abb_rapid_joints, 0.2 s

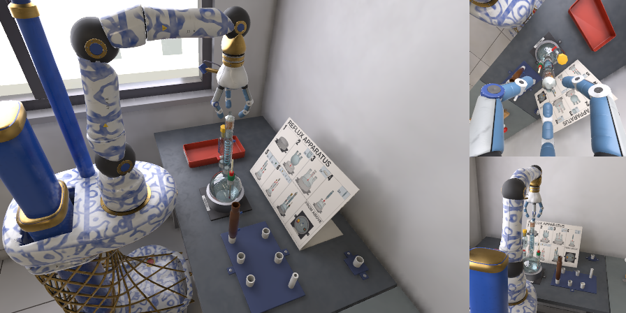R joints -26 -2 -26 94 -1 87 -18, 412 0 422, 1 0 -100, 95 32 1, 54, tips 0 -35 147, 30 18 147, -30 18 147. Torso joints 532. Camera 138 -691 881, 30 69 -65, 94 -35 7
MoveAbsJ [-26.4,-2.0,-25.6,94.0,-0.7,87.4,-18.1], vmax, fine, tool0;
g_MoveTo 54.3;
Set_thumb [0.0,-35.5,146.7];
Set_index [30.2,17.6,146.8];
Set_middle [-30.4,17.6,146.6];
Set_torso [532.1];

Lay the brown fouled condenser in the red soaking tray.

MoveAbsJ [-22.7,-2.4,-29.3,91.0,4.5,91.0,-23.1], vmax, fine, tool0;
g_MoveTo 79.2;
Set_thumb [0.0,-47.7,146.7];
Set_index [41.8,23.6,146.8];
Set_middle [-41.8,23.6,146.6];
